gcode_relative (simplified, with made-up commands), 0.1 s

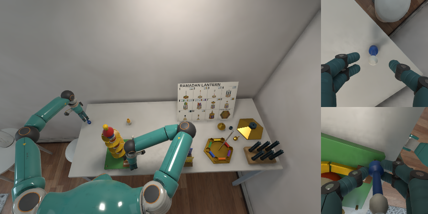R 301 -80 58, -7 13 -99, -93 -36 2, 17, tips 0 -17 145, 12 18 146, -12 17 146. L 643 276 101, 1 -1 -100, 76 65 0, 48, tips 0 33 145, 12 -32 146, -12 -32 147. Base. Camera -15 -258 1112, 57 -2 -82, -5 -100 -1

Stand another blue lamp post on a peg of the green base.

T1 G91 G1 X0.2 Y-0.6 Z-2.9 A-0.2 B0.1 C0.2 S2.8
T1 M100 (thumb) 0.0 -1.1 0.9
T2 G91 G1 X0.0 Y0.0 Z0.0 A0.0 B0.0 C0.0 S48.8
